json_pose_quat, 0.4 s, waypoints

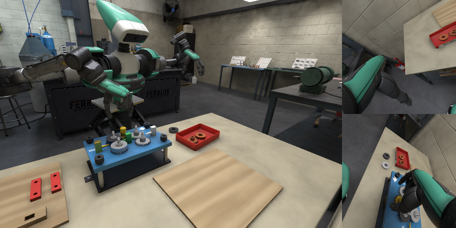R 365 -326 155, 0 -1 -100, 62 79 -1, 37, tips 15 11 125, 15 82 126, 6 44 74, -10 40 66, -22 39 60. L 379 228 252, 1 0 -100, -100 0 -1, 96, tips 15 12 123, 21 -106 124, 4 -106 125, -13 -107 122, -28 -104 102. Base. Camera 822 -707 383, -49 79 -36, 84 54 3
{"right": {"position": [0.365, -0.326, 0.155], "rotation": [0.001, -0.327, -0.945, 0.004], "gripper": 0.037, "thumb": [0.015, 0.011, 0.125], "index": [0.015, 0.082, 0.126], "middle": [0.006, 0.044, 0.074], "ring": [-0.010, 0.040, 0.066], "little": [-0.022, 0.039, 0.060]}, "left": {"position": [0.379, 0.228, 0.252], "rotation": [0.003, -0.707, 0.707, -0.002], "gripper": 0.096, "thumb": [0.015, 0.012, 0.123], "index": [0.021, -0.106, 0.124], "middle": [0.004, -0.106, 0.125], "ring": [-0.013, -0.107, 0.122], "little": [-0.028, -0.104, 0.102]}, "base": [0.000, 0.000, 0.000]}

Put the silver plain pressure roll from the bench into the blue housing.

{"right": {"position": [0.402, -0.205, 0.149], "rotation": [-0.003, -0.414, -0.910, 0.001], "gripper": 0.036, "ring": [-0.010, 0.040, 0.065], "little": [-0.021, 0.039, 0.060]}, "left": {"position": [0.378, 0.228, 0.252]}}
